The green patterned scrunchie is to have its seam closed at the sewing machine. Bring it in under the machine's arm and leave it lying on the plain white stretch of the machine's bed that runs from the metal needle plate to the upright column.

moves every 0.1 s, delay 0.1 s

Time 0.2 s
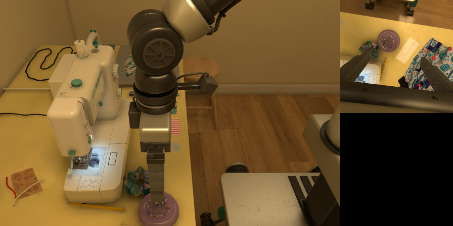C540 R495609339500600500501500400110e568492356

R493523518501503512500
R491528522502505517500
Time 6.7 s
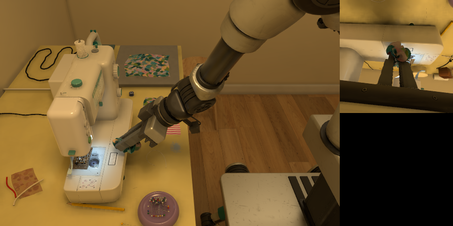C540 R464637385430571509487500401013e546512344

R462505546500490500500e478520551
R468510539e480523537
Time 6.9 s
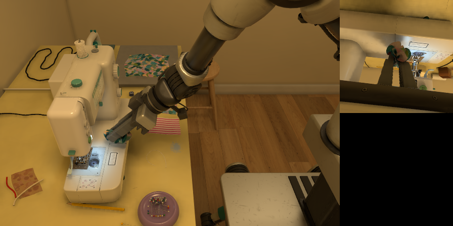C540 R454637396429571502498500400013e539516359

R478515525
R486517514
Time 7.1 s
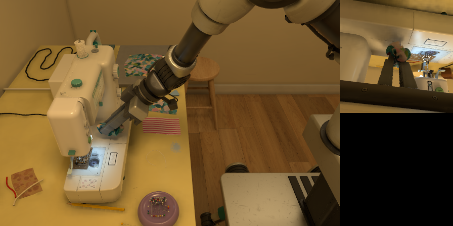C540 R450638401429571500501500400013e538518361

R493512506
hold
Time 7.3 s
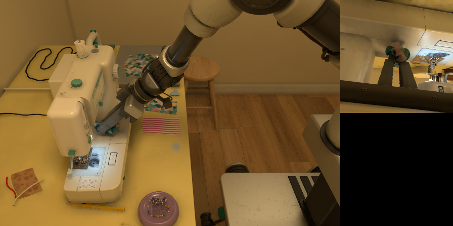C540 R448641404430571499501500400013e535521364

R499502501
hold
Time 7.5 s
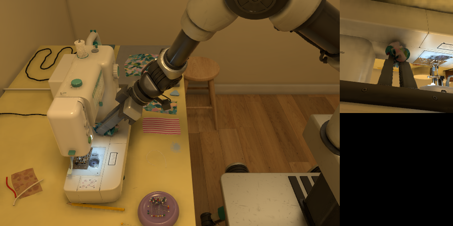C540 R447642404429571499501500400013e534523364

hold
R500500500500500500540
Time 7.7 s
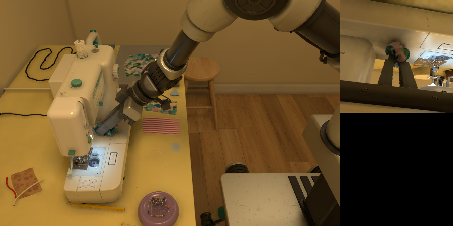C540 R447643404429571499501500400013e534523364

R500500500500500500540
R500500500500500500540
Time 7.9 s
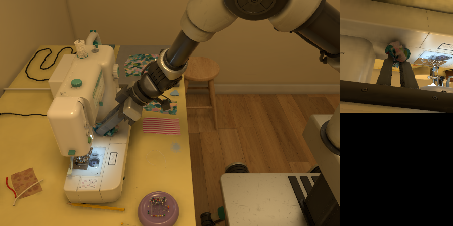C540 R447643404429571499501500400027e534523364

R500500500500500500532
hold
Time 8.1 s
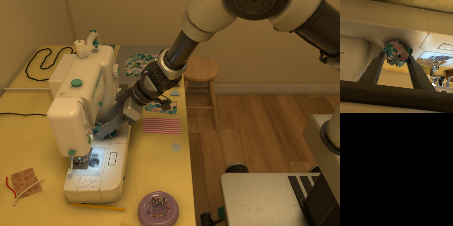C540 R447643404429571499501500400066e534523364

hold
R505495500
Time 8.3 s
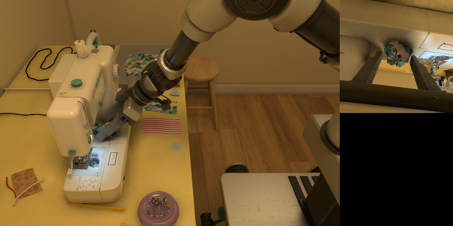C540 R447643404429571499501500400070e534523364

R514486500
R527475500
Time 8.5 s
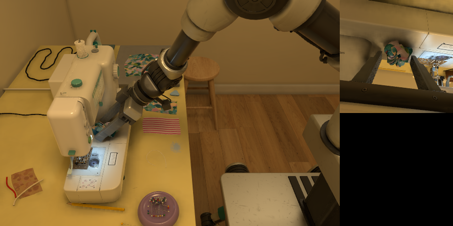C540 R447642404429571499501500400070e534523364

R540467500
R548463500e535459498
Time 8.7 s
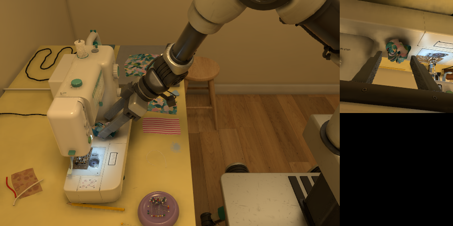C540 R452637405429571500501500400070e537519364

R551464500e538459499
R548468500e537464500
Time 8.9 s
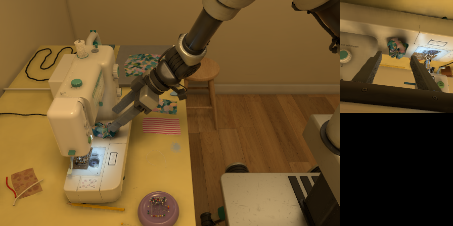C540 R460631405429571500501501400070e542512364

R542474500499499500500e533470502
R531482500
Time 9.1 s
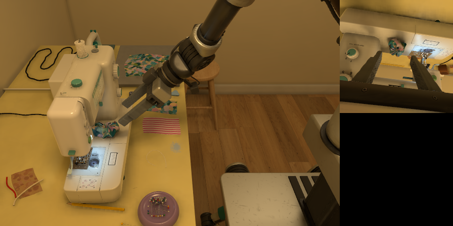C540 R468626405429570500501500400070e549506364

R518491500
hold
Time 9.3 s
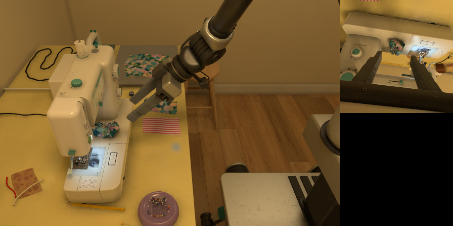C540 R473623405429570499502500400070e553502364

hold
hold
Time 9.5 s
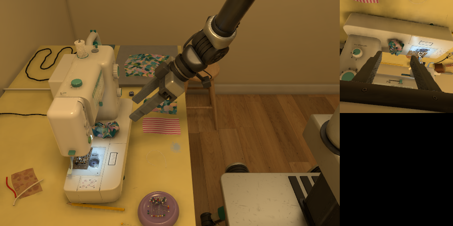C540 R474622405429570499502500400070e555500364

hold
hold
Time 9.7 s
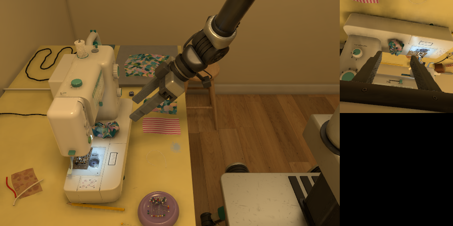C540 R474622405429571499502500400070e555500364

hold
hold
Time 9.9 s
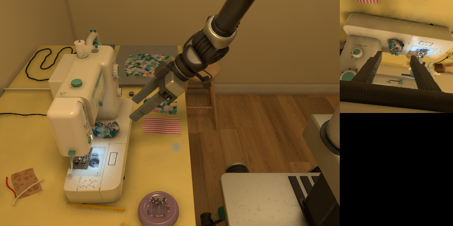C540 R474622405429571499502500400070e555500364

hold
hold
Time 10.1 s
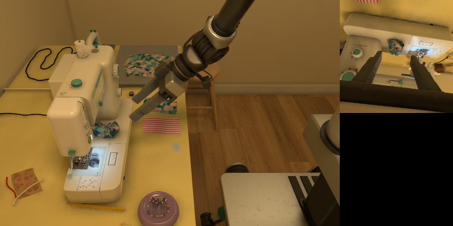C540 R474622405429571499502500400070e555500364

hold
hold
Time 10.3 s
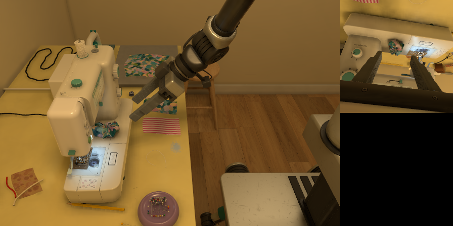C540 R474622405429571499502500400070e555500364

done
